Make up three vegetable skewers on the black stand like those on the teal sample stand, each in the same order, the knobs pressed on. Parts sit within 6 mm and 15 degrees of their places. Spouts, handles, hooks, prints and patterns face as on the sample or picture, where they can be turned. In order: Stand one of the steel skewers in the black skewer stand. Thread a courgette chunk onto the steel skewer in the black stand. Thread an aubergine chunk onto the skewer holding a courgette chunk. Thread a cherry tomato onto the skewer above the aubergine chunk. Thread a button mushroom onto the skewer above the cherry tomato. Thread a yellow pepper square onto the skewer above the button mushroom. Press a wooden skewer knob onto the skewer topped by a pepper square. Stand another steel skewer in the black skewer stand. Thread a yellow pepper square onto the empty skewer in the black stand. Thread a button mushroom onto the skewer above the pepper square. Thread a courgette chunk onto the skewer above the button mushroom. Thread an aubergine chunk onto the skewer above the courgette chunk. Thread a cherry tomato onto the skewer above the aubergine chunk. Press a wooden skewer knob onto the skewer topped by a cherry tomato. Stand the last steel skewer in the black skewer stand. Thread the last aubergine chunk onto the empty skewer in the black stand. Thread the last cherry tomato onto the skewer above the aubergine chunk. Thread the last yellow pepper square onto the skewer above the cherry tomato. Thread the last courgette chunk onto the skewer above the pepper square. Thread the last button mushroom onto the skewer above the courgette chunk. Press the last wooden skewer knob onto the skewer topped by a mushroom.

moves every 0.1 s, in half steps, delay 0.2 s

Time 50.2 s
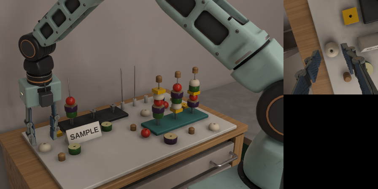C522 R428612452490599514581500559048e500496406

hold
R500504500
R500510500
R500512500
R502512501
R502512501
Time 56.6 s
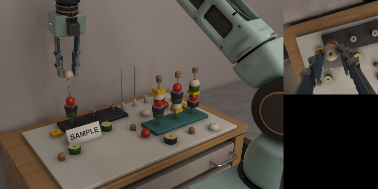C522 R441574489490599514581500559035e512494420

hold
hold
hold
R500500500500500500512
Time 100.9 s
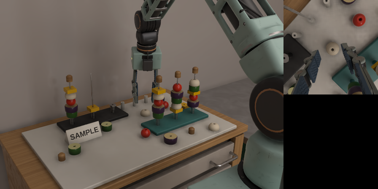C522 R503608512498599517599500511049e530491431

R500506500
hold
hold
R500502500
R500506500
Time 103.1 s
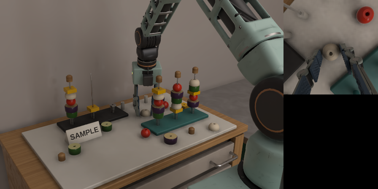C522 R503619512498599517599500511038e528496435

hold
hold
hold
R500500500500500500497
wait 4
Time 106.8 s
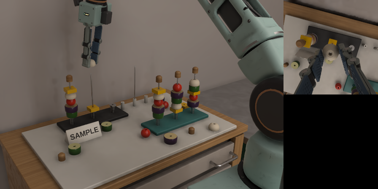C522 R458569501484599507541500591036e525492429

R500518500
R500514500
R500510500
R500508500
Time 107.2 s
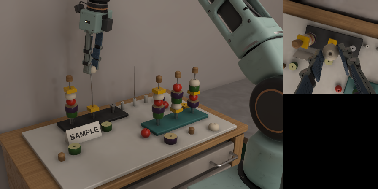C522 R458574500484599507541500591036e525492429

hold
R500504500500498500500
hold
hold
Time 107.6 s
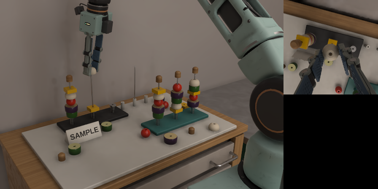C522 R458575501484599507541500591036e525492430

R500500500500500500511
hold
hold
hold
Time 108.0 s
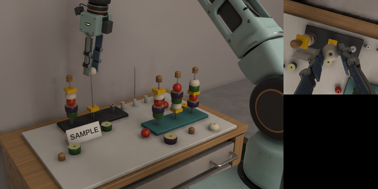C522 R458576501484599507540500592037e525492430

R500498500
R497486501498500492500
R497474501493500484500
R496472500490500481500
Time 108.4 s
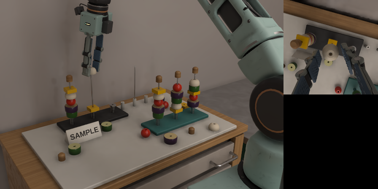C522 R458575501485599507540500592047e525492430

R497474501492500482500
R498484499
hold
hold
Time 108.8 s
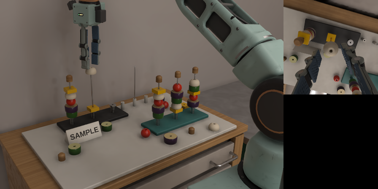C522 R457569501497600501540500592047e517503433

hold
R499500502499500497463
hold
R500500500500500500500
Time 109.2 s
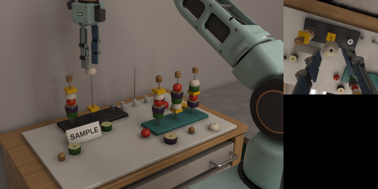C522 R457569501498600501540500592047e517504434

hold
R500498500
hold
R500504500
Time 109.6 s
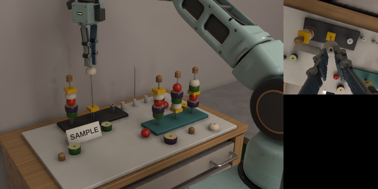C522 R458569501498600501540500592010e516505434

R502508501
R502514501
R501518503
R500514500
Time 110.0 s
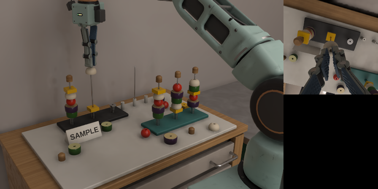C522 R458570501498600501540500592009e516505434

R500516500
R500522500
R499532502
R498540499
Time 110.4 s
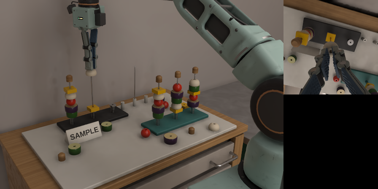C522 R458573501498600501540500592009e516504434

R498554499
R498566499
R500574500
R500576500
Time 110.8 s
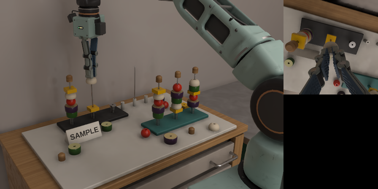C522 R457581501498600501540500592009e516505434

R498576499
R498574499
R498560499
R498540499
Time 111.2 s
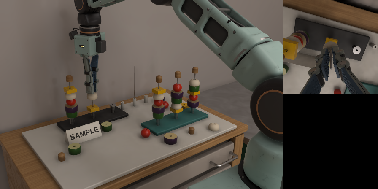C522 R457595501498600501540500592009e516507436

R498524499
hold
hold
hold
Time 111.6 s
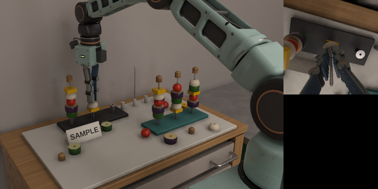C522 R457601501498600501540500592009e515510437

R502496496500510500535
R507488492501520503500
R511484488503528504500
R515484485503534504500
R513488484503536504500
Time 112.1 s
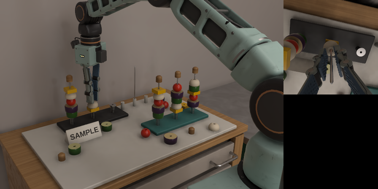C522 R458601500498600501546500589023e516507436

R513492484503534504500
R513494484503534504500
R513496484503536504500
R513496484503536504500
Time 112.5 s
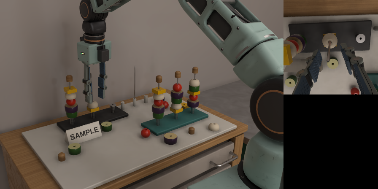C522 R461598497496600504567500574044e518499431

R513496484503536504500
R513498484504534502500
R513500484502534501500
R513502484502536501500
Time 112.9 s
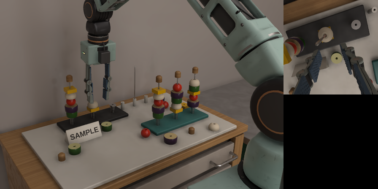C522 R464597493494600508585501553044e519493425

R513504484504536502500
R511506483504534500500
R511510483504534500500
R512520486504536500500
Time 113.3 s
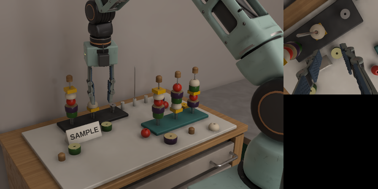C522 R467598490496599512596501529044e519489420

R512528486504534500500
R510542485503530499500
R509552489503526499500
R506550494503516499500
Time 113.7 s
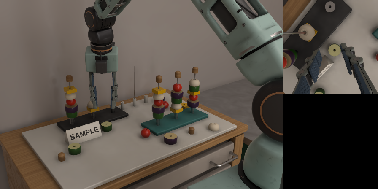C522 R469601487499599516600500503044e516487415

R502538496
R500520500500502500500
hold
hold
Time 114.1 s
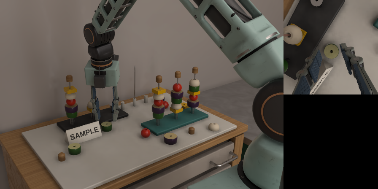C522 R471611485502598517600500490044e512491415

hold
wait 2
R500504500
R500508500
R498512499
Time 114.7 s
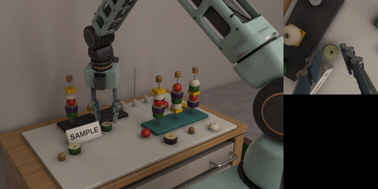C522 R471612485502599517599500490044e511491416

R499512497
R499512497
R500512500
R500512500
